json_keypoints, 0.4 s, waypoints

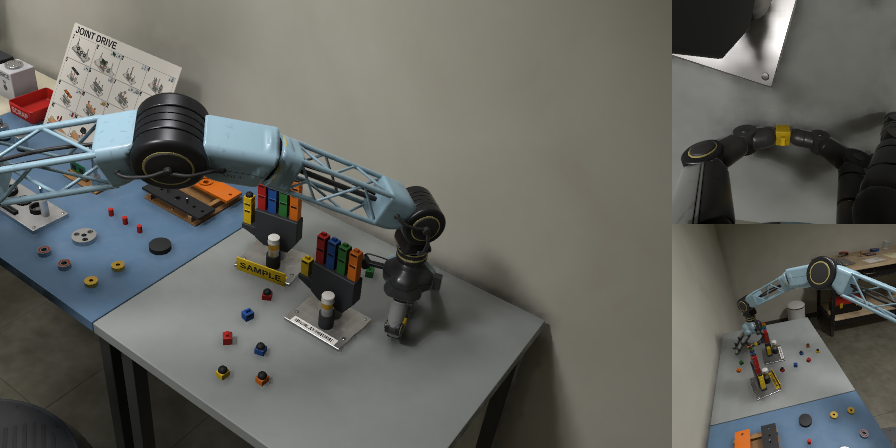R 942 -205 7, 2 3 -100, 64 76 3, 14, tips 0 -21 158, 30 124 157, 0 17 160, -30 125 157. Base. Camera 399 -1164 1022, 30 76 -58, 94 -32 7
{"arm": {"points": [939.5, -207.9, 126.6, 931.4, -218.0, 6.1, 953.5, -191.6, 7.3], "thumb": [0.0, -21.2, 158.0], "index": [30.3, 124.3, 157.1], "middle": [0.0, 16.6, 160.2], "ring": [-30.3, 124.6, 156.8]}, "base": [0.0, 0.0, 0.000]}

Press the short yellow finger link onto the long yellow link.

{"arm": {"points": [942.7, -206.8, 157.1, 939.2, -211.4, 36.8, 952.0, -196.1, 37.5], "thumb": [0.0, -6.2, 149.3], "index": [30.3, 111.8, 167.2], "middle": [0.0, -6.4, 145.7], "ring": [-30.3, 111.7, 167.0]}}
